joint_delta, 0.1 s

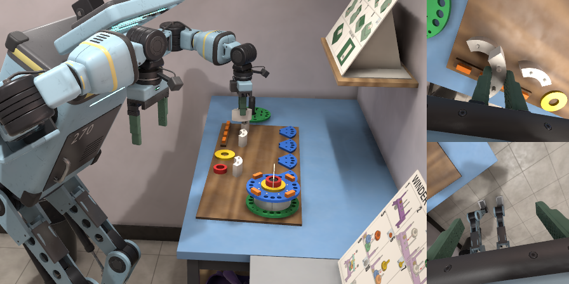R joints 152 42 -90 113 -60 100 -107, 410 -175 313, 0 0 -100, 0 -100 0, 110. L joints 103 98 -75 112 91 -87 47, 364 536 100, 0 1 -100, 53 -85 -1, 20. Torso joints 363. Base. Camera 1046 -1215 841, -38 83 -42, 91 42 0

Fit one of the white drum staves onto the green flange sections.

R499500499501499499500500 L551538444453503505219492 B500500500
